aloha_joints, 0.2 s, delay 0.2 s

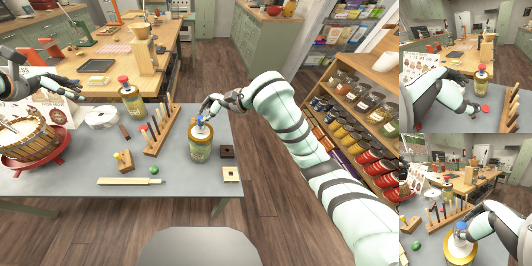R joints 55 32 -22 120 87 -99 96, 465 -6 245, -17 62 -76, 97 26 0, 9, tips 13 25 104, 13 54 105, 6 38 53. L joints 9 98 18 123 92 -71 118, 490 352 316, 41 -49 -77, -77 -64 0, 51, tips 13 -7 104, 20 -71 106, 5 -71 106. Torso joints 223. Base. Head 0 42. Camera 153 1 541, 63 0 -77, 0 -100 0
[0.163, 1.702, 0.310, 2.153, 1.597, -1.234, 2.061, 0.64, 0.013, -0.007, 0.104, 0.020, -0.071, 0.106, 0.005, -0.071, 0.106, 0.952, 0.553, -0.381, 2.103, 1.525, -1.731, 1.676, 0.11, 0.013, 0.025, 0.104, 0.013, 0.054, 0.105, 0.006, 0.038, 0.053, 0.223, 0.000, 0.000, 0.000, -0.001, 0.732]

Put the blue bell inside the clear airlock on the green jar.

[0.163, 1.702, 0.310, 2.153, 1.597, -1.233, 2.061, 0.64, 0.013, -0.007, 0.104, 0.020, -0.071, 0.106, 0.005, -0.072, 0.106, 0.948, 0.553, -0.382, 2.103, 1.521, -1.728, 1.672, 0.10, 0.013, 0.024, 0.104, 0.013, 0.054, 0.105, 0.006, 0.038, 0.053, 0.223, 0.000, 0.000, 0.000, -0.003, 0.731]
